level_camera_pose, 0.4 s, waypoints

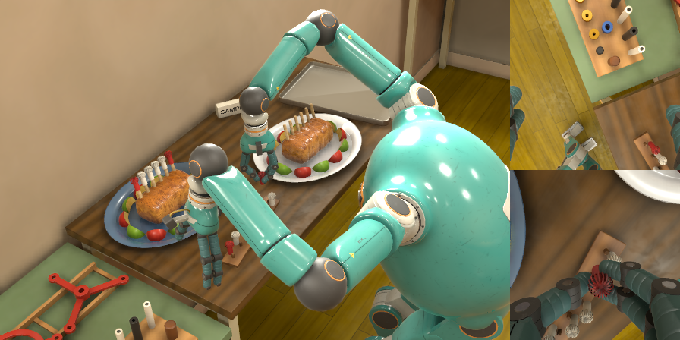R -50 1092 1399, 1 100 0, 99 -1 11, 3, tips 0 -10 145, 12 12 147, -12 9 146. L -178 957 969, -21 98 -5, -51 -7 86, 126, tips 0 75 145, 12 -74 147, -12 -74 147. Base. Camera 2048, -4 61 79, 100 6 0
R488773600501600500599499511003t500500500i500500500m500500500 L456739492479598495449493586126t500500500i500500500m500500500 B500500500

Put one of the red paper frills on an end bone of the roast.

R497759634510599494595489470000t500505498i500496499m500498499
